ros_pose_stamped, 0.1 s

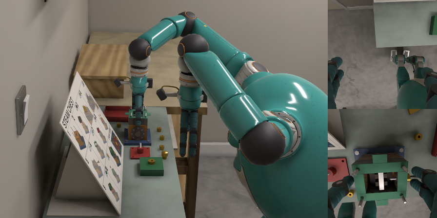R 478 -157 87, 0 -5 -100, 10 -99 5, 96, tips 0 -57 146, 12 56 147, -12 55 147. L 316 309 220, 0 -1 -100, 0 -100 1, 126, tips 0 75 145, 12 -74 147, -12 -74 147. Camera 350 1574 792, 2 -93 -36, -100 -4 4
right_pose: {position: {x: 0.4776, y: -0.1568, z: 0.0872}, orientation: {x: 0.998, y: 0.050, z: 0.001, w: 0.023}}
right_gripper: {position: 0.0958}
right_thumb: {thumb_x: 0.0000, thumb_y: -0.0571, thumb_z: 0.1459}
right_index: {index_x: 0.0115, index_y: 0.0561, index_z: 0.1465}
right_middle: {middle_x: -0.0115, middle_y: 0.0553, middle_z: 0.1469}
left_pose: {position: {x: 0.3159, y: 0.3095, z: 0.2200}, orientation: {x: 1.000, y: 0.001, z: 0.001, w: 0.003}}
left_gripper: {position: 0.1261}
left_thumb: {thumb_x: 0.0000, thumb_y: 0.0751, thumb_z: 0.1454}
left_index: {index_x: 0.0115, index_y: -0.0740, index_z: 0.1466}
left_middle: {middle_x: -0.0115, middle_y: -0.0740, middle_z: 0.1466}

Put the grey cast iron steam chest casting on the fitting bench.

right_pose: {position: {x: 0.4776, y: -0.1567, z: 0.0875}, orientation: {x: 0.998, y: 0.050, z: 0.001, w: 0.023}}
right_gripper: {position: 0.0846}
right_thumb: {thumb_x: 0.0000, thumb_y: -0.0481, thumb_z: 0.1459}
right_index: {index_x: 0.0115, index_y: 0.0471, index_z: 0.1465}
right_middle: {middle_x: -0.0115, middle_y: 0.0473, middle_z: 0.1469}
left_pose: {position: {x: 0.3159, y: 0.3095, z: 0.2199}, orientation: {x: 1.000, y: 0.000, z: 0.001, w: 0.003}}
